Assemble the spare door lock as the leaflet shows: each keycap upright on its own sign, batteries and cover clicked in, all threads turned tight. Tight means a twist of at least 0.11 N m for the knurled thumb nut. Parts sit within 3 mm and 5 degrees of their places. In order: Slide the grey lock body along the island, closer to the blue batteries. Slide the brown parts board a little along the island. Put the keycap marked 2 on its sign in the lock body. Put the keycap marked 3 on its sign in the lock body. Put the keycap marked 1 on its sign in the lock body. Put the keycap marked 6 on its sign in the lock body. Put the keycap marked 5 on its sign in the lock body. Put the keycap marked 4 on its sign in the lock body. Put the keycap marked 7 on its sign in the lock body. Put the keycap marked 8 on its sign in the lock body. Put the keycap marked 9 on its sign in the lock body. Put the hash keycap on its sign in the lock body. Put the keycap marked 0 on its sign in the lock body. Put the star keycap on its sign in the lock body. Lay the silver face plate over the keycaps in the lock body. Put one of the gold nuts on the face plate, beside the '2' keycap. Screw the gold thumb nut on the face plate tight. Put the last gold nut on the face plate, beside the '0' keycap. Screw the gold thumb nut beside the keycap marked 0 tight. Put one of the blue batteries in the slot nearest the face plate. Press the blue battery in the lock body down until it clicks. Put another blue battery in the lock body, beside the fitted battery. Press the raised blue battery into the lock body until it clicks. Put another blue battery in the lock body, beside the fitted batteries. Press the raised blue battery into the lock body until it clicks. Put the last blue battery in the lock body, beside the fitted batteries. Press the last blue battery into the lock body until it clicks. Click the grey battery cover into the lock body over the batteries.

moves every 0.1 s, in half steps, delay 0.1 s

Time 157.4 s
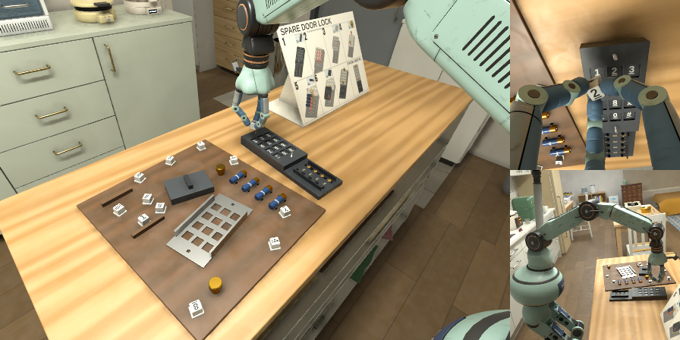C539 R504598422500600500600500498015t500484646i513507646m486508647e540504349

R519526511500542500500
R509524505500520500500
R503516500t500505498i496497498m506495497
Rt500504499i497498499m505496498
hold
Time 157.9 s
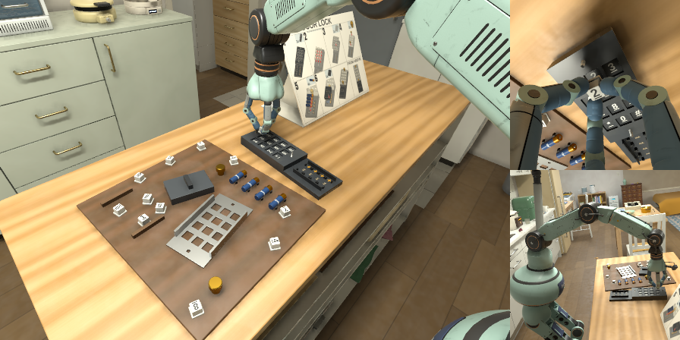C539 R509604424500600500593500464015t500484646i513507646m486508647e542507351

Rm506495497
hold
R498504499
R498510499
R498516499
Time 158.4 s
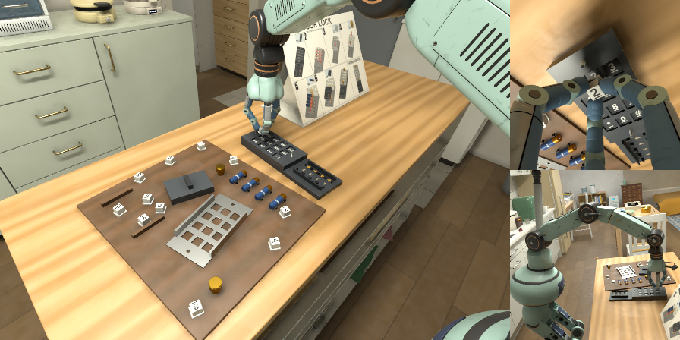C539 R509604424500600500593500464016t500484647i513507647m486508647e542507351

R499518502
R500518500
R500514500
hold
hold
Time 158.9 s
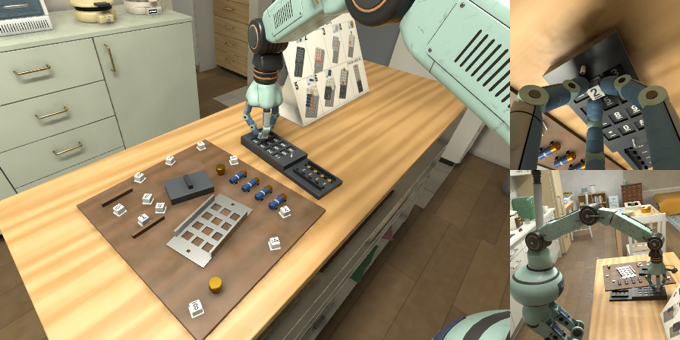C539 R508608424500600500593500464016t500484647i513507647m486508647e541509352

Ri497499499m504496498
Rt500501499i499500499m502499499
Rt500499500i501501500m499501500
Rt500497500i503502500m497502500
Rt500495500i504502500m496502500
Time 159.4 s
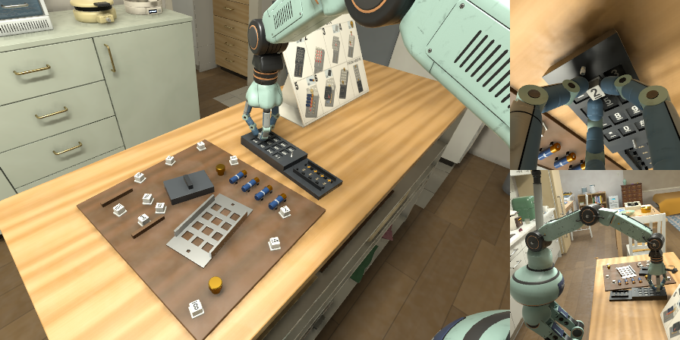C539 R508608424500600500593500464017t500483647i514508647m486509647e541509352

hold
Rt500498500
Ri501501500
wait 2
R500498500
R500486500
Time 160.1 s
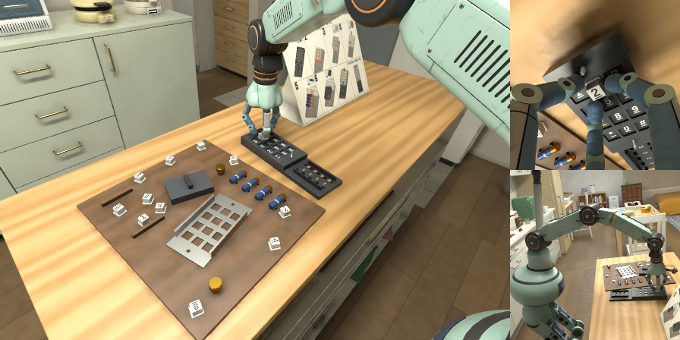C539 R508608424500600500593500464026t500479647i518510647m482511647e541509352

R498470499t500499500i501501500
R491456495500494500500
R478450489500486500500
R445466475500472503500
R414488463499456504500
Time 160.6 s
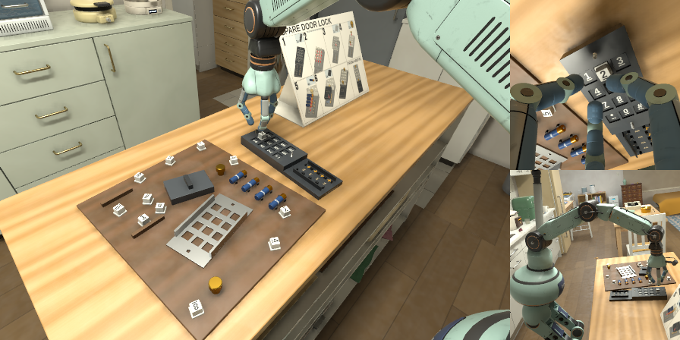C539 R505599422499600500596501472027t500478647i519511647m482511647e541504350

R395498454501446506500
R386500450501440506500
R386500447502438507500
R384500448502438507500
R386500450503440505500
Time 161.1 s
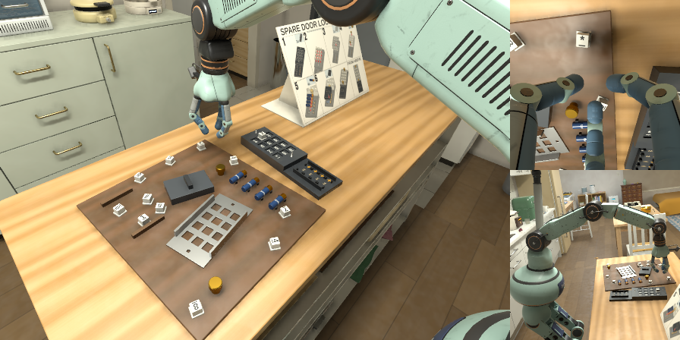C539 R471598407494600499594506532027t500478647i519511647m482511647e526509342

R390506451505442507500
R408518457504452508500
R436530470502466504500
R466530488500482503500
R487526497500494503500
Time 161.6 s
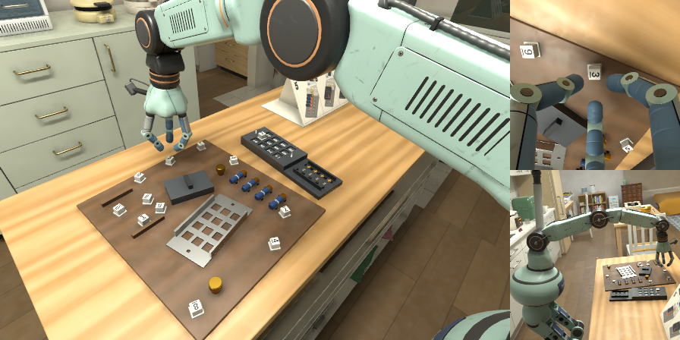C539 R450602397491600499575508565027t500478647i519511647m482511647e517520338

R497514500
hold
hold
R502508501
R502514501
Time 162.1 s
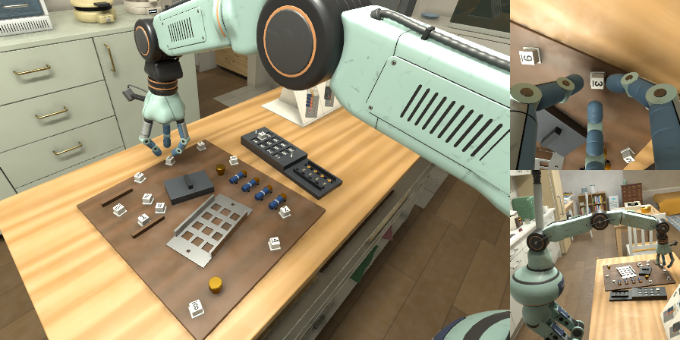C539 R449605397489599499574509566027t500478647i519511647m482511647e516523338

R502524501
R500530503
R500526503
R502516501500502500500
R502508501
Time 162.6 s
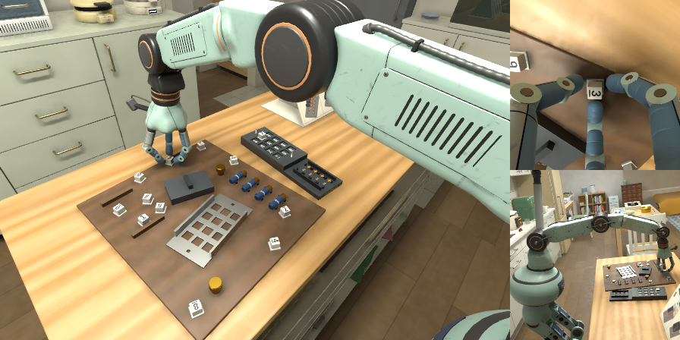C539 R450612398490599499575509566027t500478647i519511647m482511647e516527339

R500502500
hold
Rt500506500i495497500m505497500
hold
Rt500506500m505497500
Rt500506500i495497500m505497500
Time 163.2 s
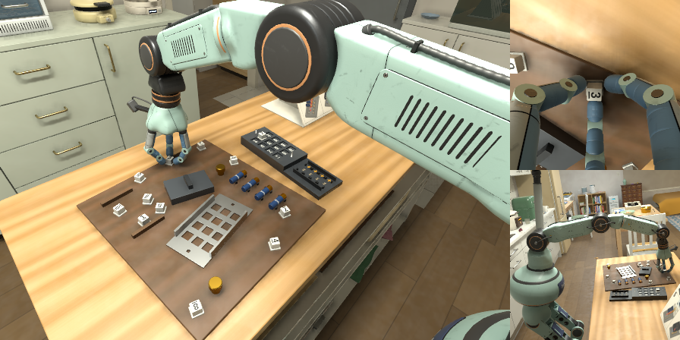C539 R450612398490599499575509566020t500482647i516509647m485509647e516527339

Rt500502499i498498499m503498499
Rt500504497i493496496m507496496
Rt500505497i492495495m508495495
Rt500506497
Ri493496497m507497497
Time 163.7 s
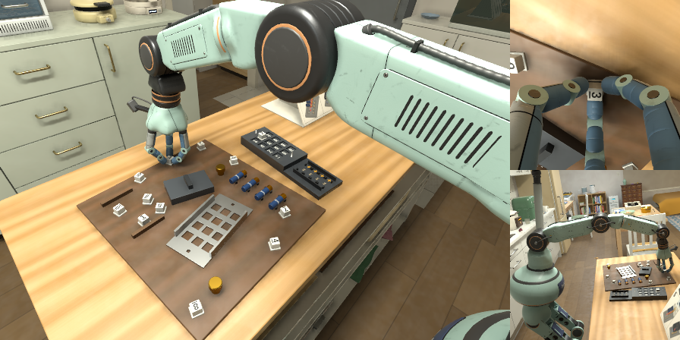C539 R450612398490599499575509566015t500484646i514508647m487507647e516527339

hold
hold
R500484500
R502466501500498500500
R512446505500494500500
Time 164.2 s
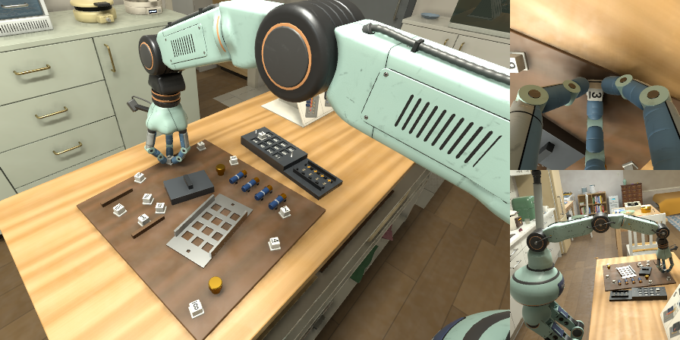C539 R450611398489599499575509566015t500484646i514508647m487507647e516526339

R528436513501488498500
R559450529501472498500
R589474543500456497500
R610490552498448499500
R620498556498444499500
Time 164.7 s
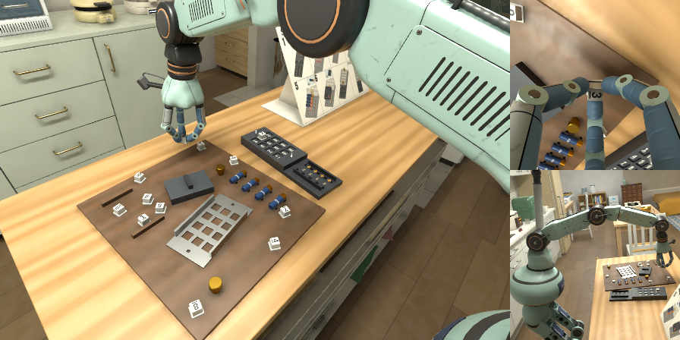C539 R462598404491600498560507580015t500484646i514508647m487507647e522514341

R622500557500442497500
R617500556500442497500
R619500557498442499500
R619502557500444500500
R604512550500450500500
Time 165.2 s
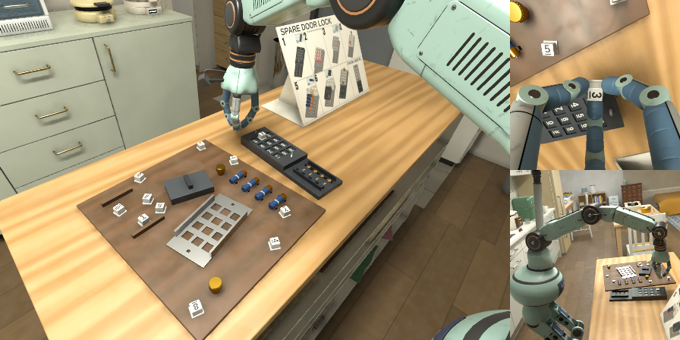C539 R495598419493600493510508599015t500484646i514508647m487507647e538509350

R583522538498458499500
R549528522498476499500
R519524511500490500500
R506516502
hold
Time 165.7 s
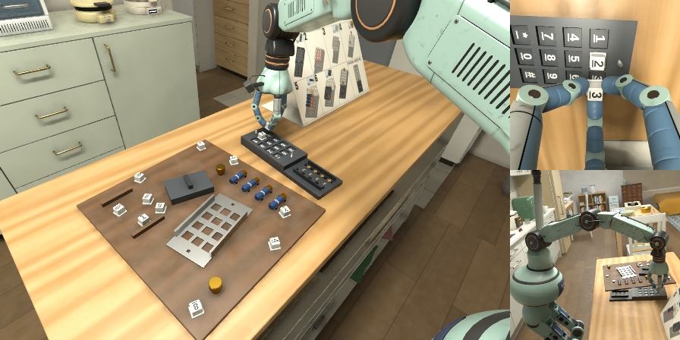C539 R514603428495599490478508597015t500484646i514508647m487507647e546515357

hold
hold
R496504502500502500500
R494510501500504500500
R497516500
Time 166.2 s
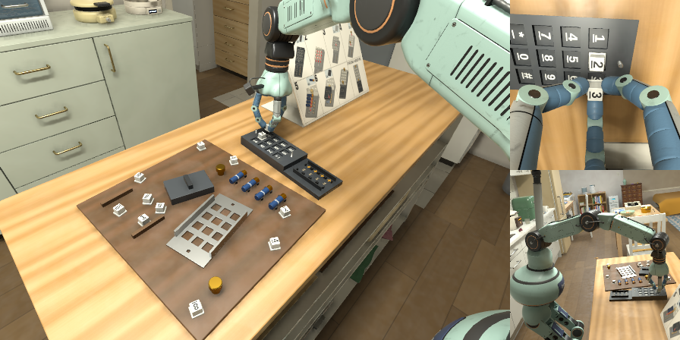C539 R514604428495599491479508597015t500484646i514508647m487507647e546516357

R500518500
R500516500
R500512500
R500506500
R500504500
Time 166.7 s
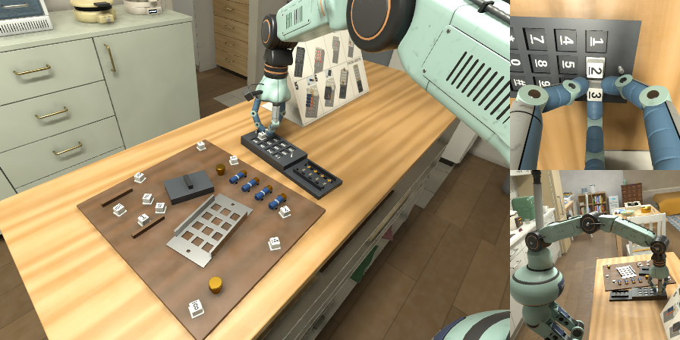C539 R513608428495599491480508598015t500484646i514508647m487507647e545518357

hold
hold
Rt500504498i495496497m505498497
Rt500501499i498499499m502499499
Rt500499500i501501500m499501500
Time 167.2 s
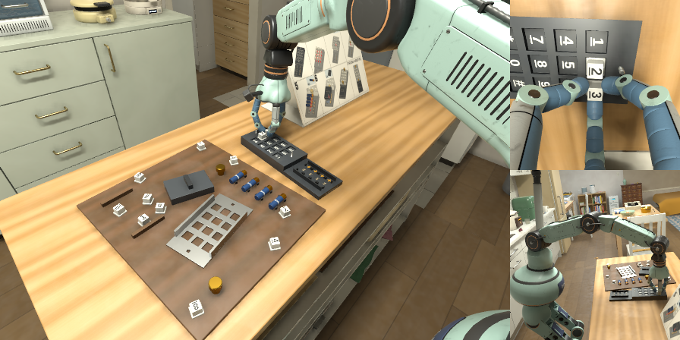C539 R513608428495599491480508598015t500484646i514508647m487507647e545518357

Rt500497500i503502500m497502500
Rt500496500i504502500m496503500
hold
Ri502501500
Rm497501501
hold
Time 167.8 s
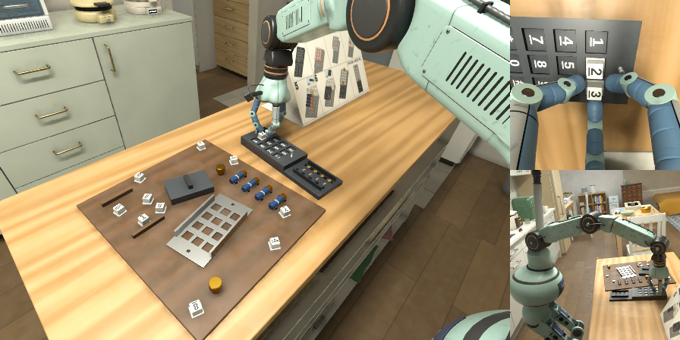C539 R513608428495599491480508598025t500479646i519511647m484509646e545518357

hold
R500498500m497501501
R500486500
R498472499t500497500i502502500m495503500
R495456493500492500500m497502500
R489452485500480500500i502501500
R472466469504456501500
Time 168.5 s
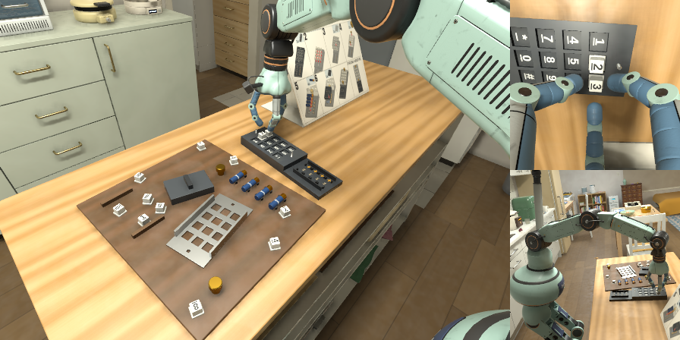C539 R512601427496599491476508597031t500477646i520512647m479512647e545514356

R458488450507432504500
R447496438507416504500
R443498434507408504500
R441498433507406501500
R443498431507406501500
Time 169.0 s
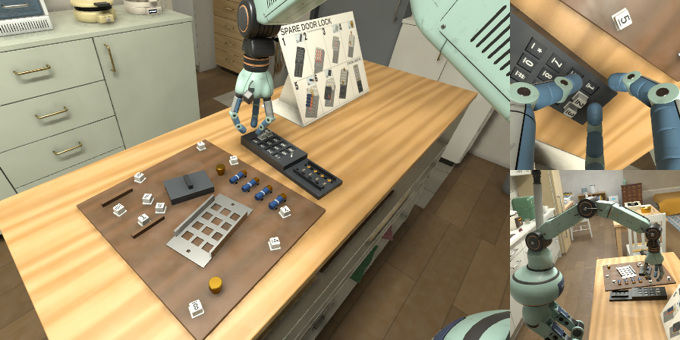C539 R500598413498600496417501556032t500476646i521512647m479512647e539501347

R443500431506406499500
R441500430504404498500
R440500432505404497500
R440500432505404497500
R444500433504406495500
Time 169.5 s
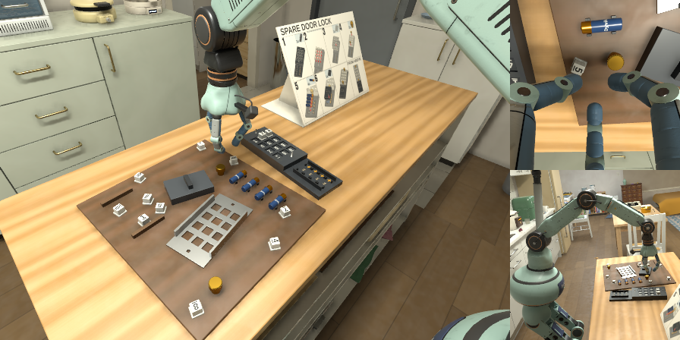C539 R483598394501600501405501469032t500476646i521512647m479512647e531492335

R444498433504406495500
R443500431502406494500
R440500432504406493500
R441500433502406491500
R444500433500406490500
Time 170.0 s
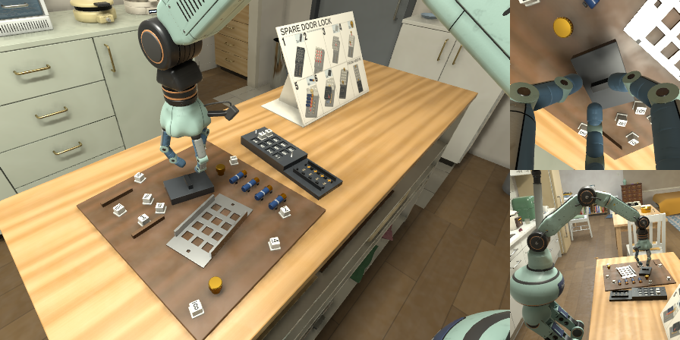C539 R468598375503600507466508406032t500476646i521512647m479512647e523489325

R441500430500404490500
R441500433502408488500
R443502434502410488500
R446506437500412487500
R457518449499428489500
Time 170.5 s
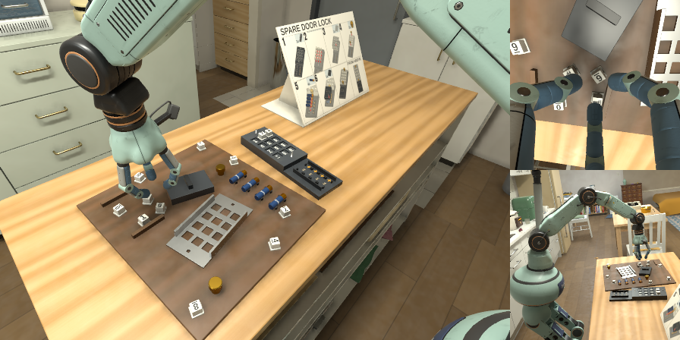C539 R452598356506599512553507416032t500476646i521512647m479512647e514491314

R469530462499448492500
R483532480500472497500
R494526495
hold
R500504500500500500500
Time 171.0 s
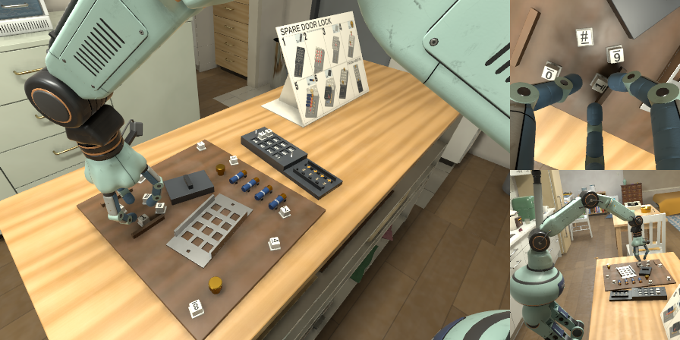C539 R446605349507599514578504438032t500476646i521512647m479512647e509496311

hold
hold
R500506500
R503514500500502500500
R502524501500504500500
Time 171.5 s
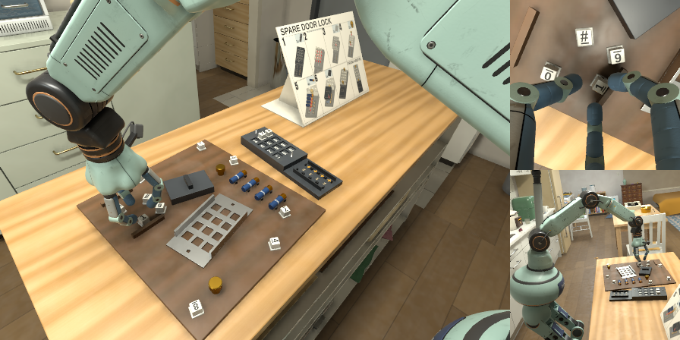C539 R446606349507599514578504438032t500476646i521512647m479512647e508496311

R500530500
R500526500500502500500
R500516500
hold
Rm500501500
